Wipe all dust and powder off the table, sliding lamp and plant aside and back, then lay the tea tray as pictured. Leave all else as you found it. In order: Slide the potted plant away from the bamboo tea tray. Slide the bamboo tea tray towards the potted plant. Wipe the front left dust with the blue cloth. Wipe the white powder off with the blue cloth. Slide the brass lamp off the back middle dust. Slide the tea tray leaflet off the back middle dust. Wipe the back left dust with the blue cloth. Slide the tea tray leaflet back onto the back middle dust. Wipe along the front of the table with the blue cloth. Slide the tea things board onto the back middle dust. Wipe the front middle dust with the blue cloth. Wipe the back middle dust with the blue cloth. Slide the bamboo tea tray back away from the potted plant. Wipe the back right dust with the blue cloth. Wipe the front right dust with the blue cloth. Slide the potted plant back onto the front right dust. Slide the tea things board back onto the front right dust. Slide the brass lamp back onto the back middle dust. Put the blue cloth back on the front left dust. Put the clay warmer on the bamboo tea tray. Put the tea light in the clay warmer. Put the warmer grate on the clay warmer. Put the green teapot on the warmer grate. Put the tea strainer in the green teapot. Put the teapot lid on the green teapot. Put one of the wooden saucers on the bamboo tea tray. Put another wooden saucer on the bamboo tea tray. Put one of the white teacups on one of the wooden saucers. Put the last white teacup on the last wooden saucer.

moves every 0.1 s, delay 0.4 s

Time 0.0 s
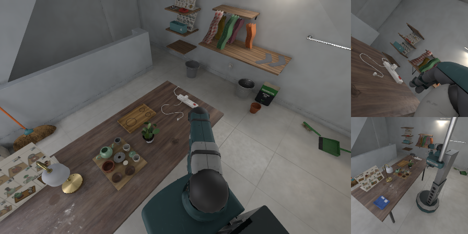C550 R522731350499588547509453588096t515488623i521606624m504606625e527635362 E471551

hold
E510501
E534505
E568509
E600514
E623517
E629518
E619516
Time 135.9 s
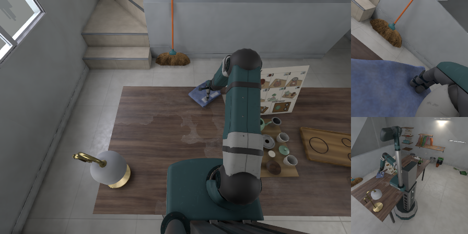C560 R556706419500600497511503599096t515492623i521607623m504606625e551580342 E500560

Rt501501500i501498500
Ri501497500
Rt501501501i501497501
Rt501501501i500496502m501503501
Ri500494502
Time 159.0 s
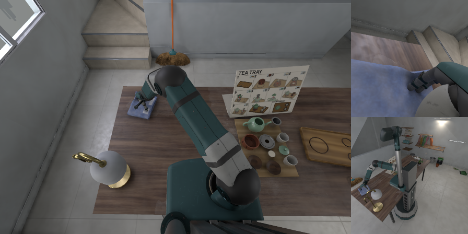C560 R445706395501600498442502581095t518492622i521598626m504607625e496584330 E500560

Ri500499500
hold
Ri500500499
R495503499m501499500
R482503499499498499500
R467503500499495499500i500499501
R453503501499494499500
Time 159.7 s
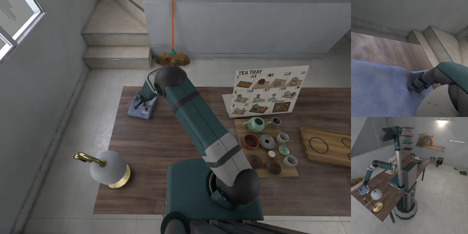C560 R445706395501600498442502581094t517492622i521597626m504607625e496584330 E500560

R446503499499493499500i501498501
R449503491499493500500t499500500
R460503480499493500500m501501501
R483503466499494500500
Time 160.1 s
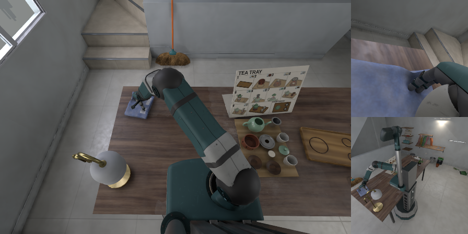C560 R438706395502600498439503580094t517492622i520597626m504606625e493587329 E500560

R507503460
R532503469499500499500t501500500
R548503483499504499500
R556503492498507499500m499498500
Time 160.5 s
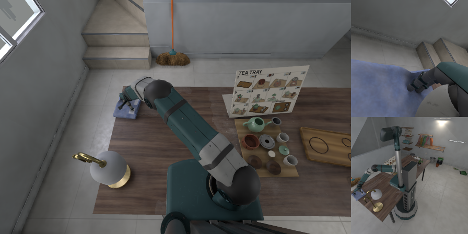C560 R418706391502600498432503573094t516492622i521597626m504607625e485593324 E500560

R559503495498508499500i499497500
R561503496498508498500m499498500
R561503497499508498500m499498500
R561503497499509499500i499497501
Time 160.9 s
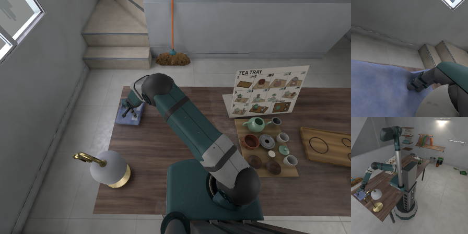C560 R432706381501600499433502574095t517493622i522598626m505608625e490581324 E500560

R562502497498510499500i499496501m499498501
R562502497498510499500
R562503498499511499500t499500500
R562503498499511499500
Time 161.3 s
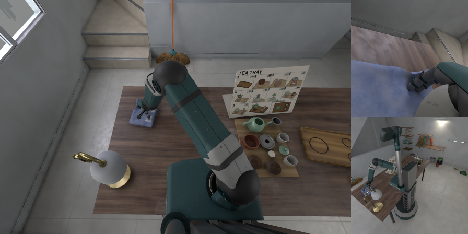C560 R456706379501600499442502581094t517492622i521597626m505607625e500573327 E500560

R563503497498512499500
R563503497498512499500
R563503498498513499500
R563503498498513499500
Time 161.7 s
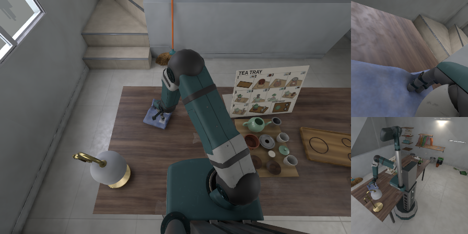C560 R480706378500600498455501589093t517492622i521595626m504606625e511569330 E500560

R563503498498514499500m499498500
R564503498498514499500i499498500
R564502498499515499500
R564502498499515499500m499499500
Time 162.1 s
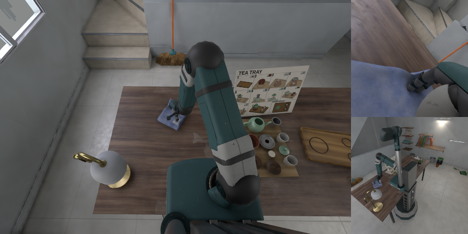C560 R501706377500600498469502595093t517492622i521595626m504606625e520567332 E500560

R564503498498515499500i499498501
R562503499498515499500
R555502499499513500500m499500501
R536503499499508499500i499499500
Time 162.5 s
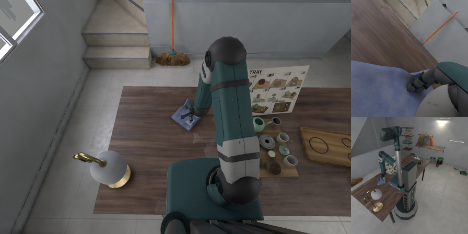C560 R528706376500600498491502600092t517492622i521594626m504605625e538565335 E500560

R512503498498502499500i499500500m499500501
R483503498498495500500i500501499
R461503499498490500500
R447503499499486500500t501500500i501501500m501500500
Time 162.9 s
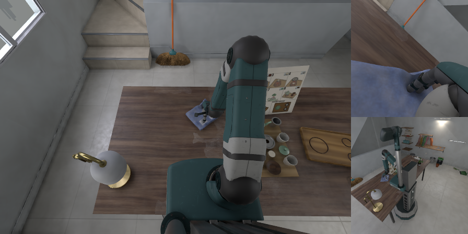C560 R550706376499600498510502599092t517492622i520594627m504606625e550565335 E500560

R441503498499485500500i501500500
R440504491500485500500i502499500m502500500
R442504482502485501500
R447502470505486502500i502498501m502499500
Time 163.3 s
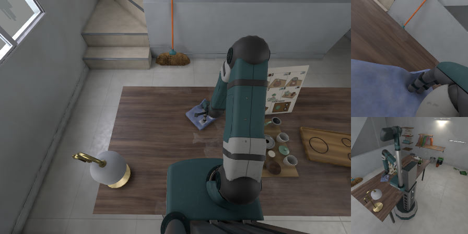C560 R541706376500600498501502600093t516492622i519596626m502606626e542565335 E500560

R453500459507486502500t502500500i501496501
R461499451506487503500
R471500448504489503500i500498500
R482501447502491502500
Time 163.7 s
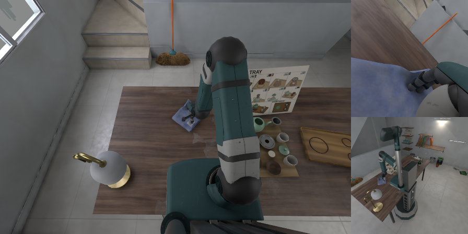C560 R518706372500600502480499598094t516492622i521597626m503607625e528566334 E500560

R491501452501493501500i500499501
R501501472t502499500i500501500
R504501491500500501500i500509498
R492502499500498501500i500511497
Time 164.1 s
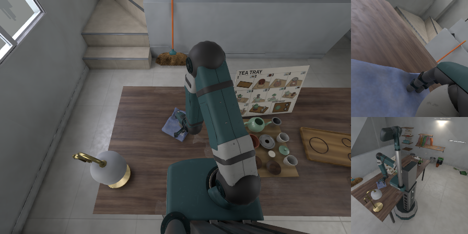C560 R505705353497600509464490593092t516493622i521594626m505606625e516568332 E500560

R477502498500494500500i500509498
R468501496500491500500
R468501494500491500500t503500500i500501500
R480501496501494501500
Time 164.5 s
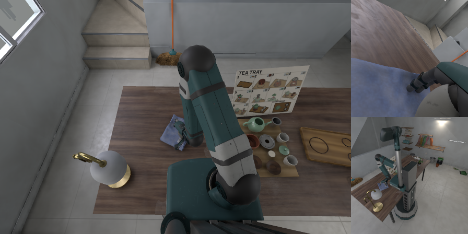C560 R505705343496599509460490591094t518494622i521599626m505606625e513570331 E500560

R492501498
hold
hold
hold
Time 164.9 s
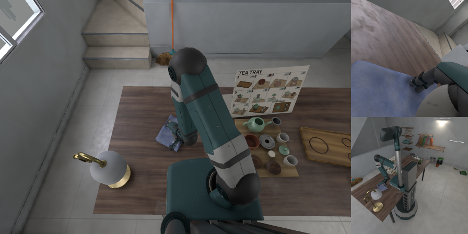C560 R493705342495600508449491586096t516491622i521606624m505606625e506569327 E500560

hold
hold
hold
hold
hold
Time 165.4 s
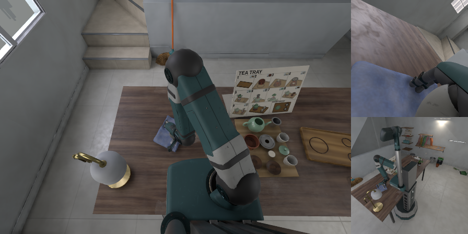C560 R492705341495600508449490585096t516491622i521606624m505606625e505569327 E500560

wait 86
R500490500
R500480501500500500500
R501482504496501497500
R502491506491501495500t498498501
R501503506491501495500t497497501
R500513504494501497500t497497501
R501518502
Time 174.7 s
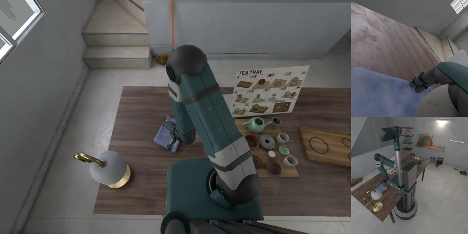C560 R492700342496600506449493586096t519492622i521606624m505606625e508561323 E500560

R500516503
R495510514500500500500
R489504527500501500500m499501500
R484503541
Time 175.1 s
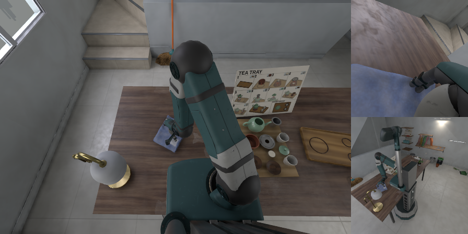C560 R492703343501600497450503587096t516488623i521606624m505606625e509560322 E500560

R481503549499502500500
R480503552499502500500
R480503553499502499500t499501500m499502500
R479502553i500501500m499503501
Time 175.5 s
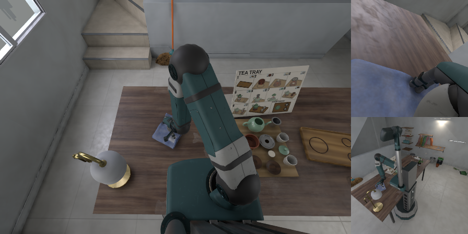C560 R488706354501600498451502587096t516487623i521605624m504605625e508565326 E500560

R479503553499501500500
R479503553499502500500t500501501
R480503552
R480503552i500502500m500503500
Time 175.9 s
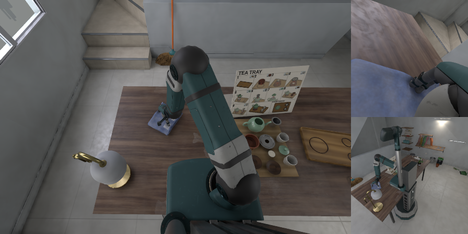C560 R480706375501600498453503588096t515487623i521605624m504605625e509569329 E500560

R480503552499501500500t500502500
R485503549499502500500i501502499m500503499
R495503543499503500500t501501500
R516503528499504500500m499503499
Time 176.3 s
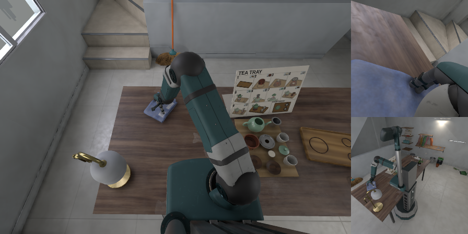C560 R471706397501600498455503589096t515487623i521605624m504606626e508577334 E500560

R537503513500506500500
R551503503500508500500i500499500
R557503500499509500500i499497501m499499501
R559503499499510500500t499500500
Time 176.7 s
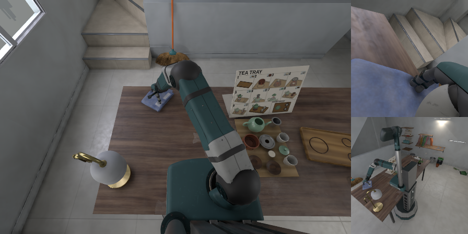C560 R470706414501600497458503591096t516488623i522608623m505608625e509586338 E500560

R559502498499510500500i500496501m499498501
R560503498498510499500t499501500i500496501m498497501
R560503498498510499500
R560503498499511499500t499502500i500495502m498497501
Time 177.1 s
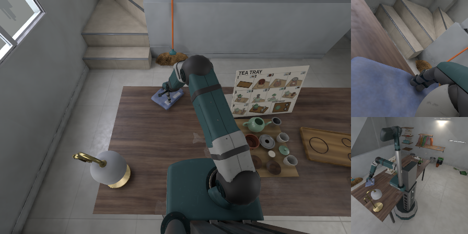C560 R491706415500600498470502595096t516489623i521608623m505609625e519582340 E500560

R560503498499511500500i500494502
R560503498498511500500t500502500i499492502
R557503498498510499500t500502500i499492502
R542503498498507499500i499493502
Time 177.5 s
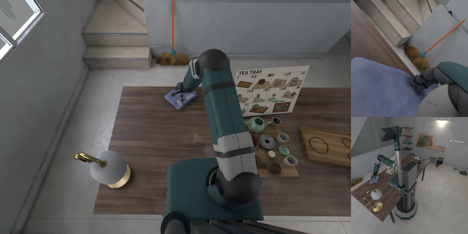C560 R511706414500600498482502598096t516490623i521606623m504608625e527579341 E500560

R521503499i500493502
R494504499499499500500i500493501
R470504499499494500500i500494501m499501499
R454504499498491500500
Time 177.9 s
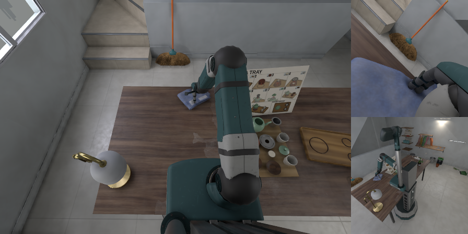C560 R534706414500600498497502600095t516492623i521600625m504605626e540577342 E500560

R445504500498490500500i501496501m501502499
R441503500499489500500m501503500
R440503500499489500500
R439503500498489500500m501503500
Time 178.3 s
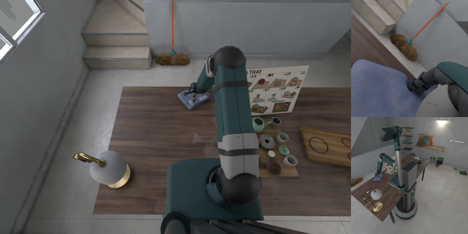C560 R525706414500600498491502600093t515492623i520597626m503604625e536577342 E500560

R439503500498490500500t501501500i502496501m501503500
R439504499499490500500m501504500
R439504500499490500500t501500500m501504500
R440504500499491500500t501500500m501504500
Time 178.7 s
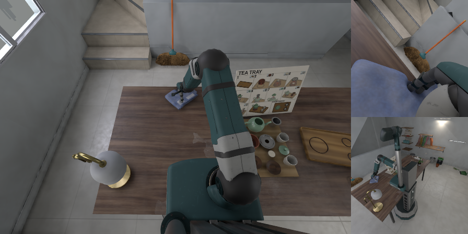C560 R502706415501600498476502597093t515492623i520596626m503605625e524580341 E500560

R443503500499491500500
R452504499499493500500
R464504498499495500500t502500501i501497501
R479503497t502500500
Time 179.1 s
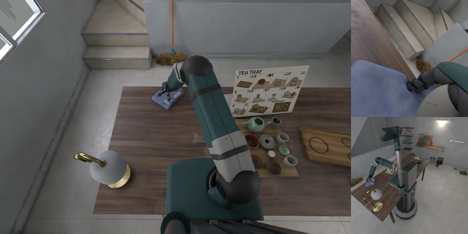C560 R479706416501600498463502593093t515492623i521596627m504606625e513585339 E500560

Ri501497500
R496504498t501501500i501498500
Rt500502501
hold
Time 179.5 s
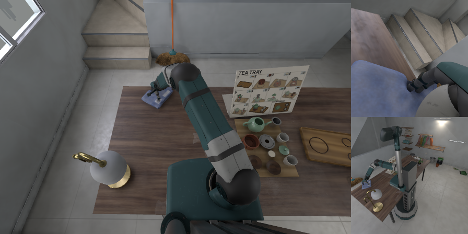C560 R465706416501600498456502590094t516491623i521596627m504606625e508589338 E500560

Rm500503499
Rt500500499
Rt500500499i500498500
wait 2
Ri500497501
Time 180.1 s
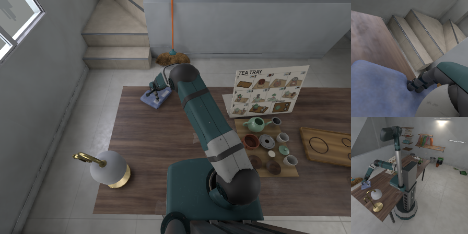C560 R464706416501600498456502590094t516492623i521597626m504607625e507589338 E500560

Ri501496501
Rm500502500
hold
Ri501496501
hold
Ri500495501
R501503492499499499500
R505503480m500502501
R511503466498499499500
R515503455498499499500
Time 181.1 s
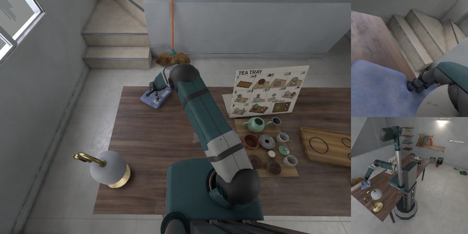C560 R464706416501600498456502590094t516492622i521596626m504607625e507589338 E500560

R516503449498498499500t501500500
R517503448i501495501m499499500
R518503447498498499500
R518504448m499498500
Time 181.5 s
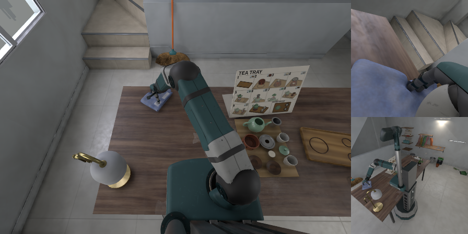C560 R467705407501600498455502589095t516492622i521597626m504609626e507581335 E500560

R517504448498498499500
R517503447498498499500
R517503447498498499500m500498500
R517503448498498499500
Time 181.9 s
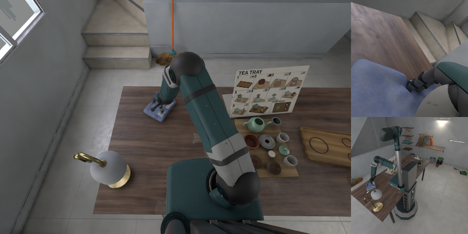C560 R474706386501600498453502588094t516493623i521596626m504608626e508571330 E500560

R517503448498497499500i500496501
R517503447498497499500
R515503454498497499500
R512503465t499500500i500497500m500498500
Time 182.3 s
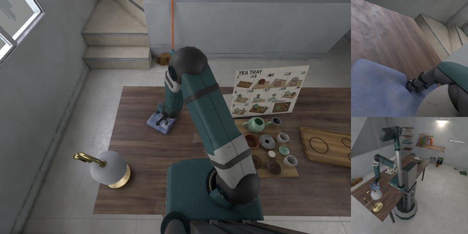C560 R481706365501600499451502587094t516493622i521596626m504607625e507566326 E500560

R507503477498499499500
R503503488i500498500
hold
Ri500497501m500497501
